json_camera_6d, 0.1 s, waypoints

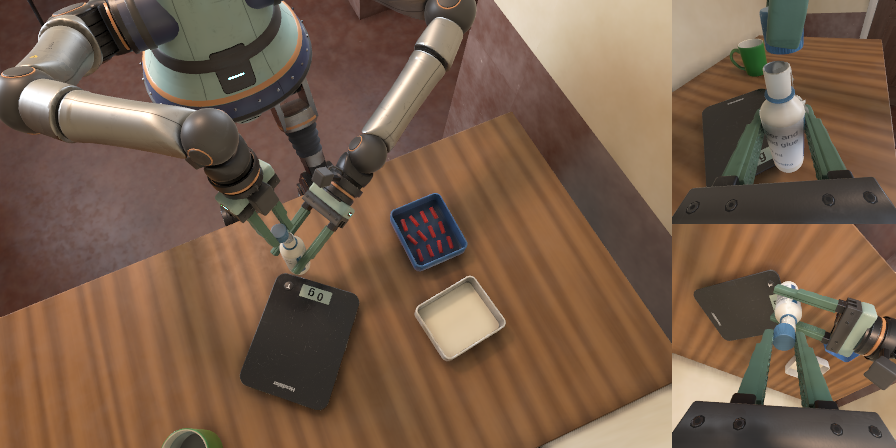R -91 12 781, 27 51 82, 61 -75 27, 24. L -84 60 867, -60 79 8, -74 -60 31, 41. Camera 937, -6 -38 -92
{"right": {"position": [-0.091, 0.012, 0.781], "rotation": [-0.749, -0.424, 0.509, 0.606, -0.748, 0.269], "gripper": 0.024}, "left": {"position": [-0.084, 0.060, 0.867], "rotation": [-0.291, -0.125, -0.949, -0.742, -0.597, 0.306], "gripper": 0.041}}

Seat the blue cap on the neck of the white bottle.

{"right": {"position": [-0.090, 0.011, 0.781], "rotation": [-0.749, -0.424, 0.510, 0.606, -0.748, 0.269], "gripper": 0.001}, "left": {"position": [-0.092, 0.058, 0.868], "rotation": [-0.291, -0.130, -0.948, -0.728, -0.613, 0.308], "gripper": 0.035}}
